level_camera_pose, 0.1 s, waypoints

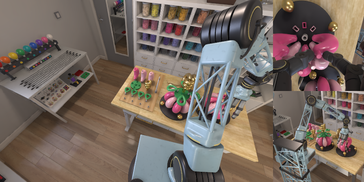R 655 652 382, -3 99 -11, -42 -11 -90, 18, tips 0 -22 174, 30 100 174, 0 19 176, -30 105 172. Base. Camera 848, 0 79 61, 100 0 0
R664663345497599489458489410018t500500500i500500500m500500500r500500500 B500500500

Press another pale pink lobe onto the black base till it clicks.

R664661346497599489458488410021t500498501i500514492m500502501r500512491 B500500501
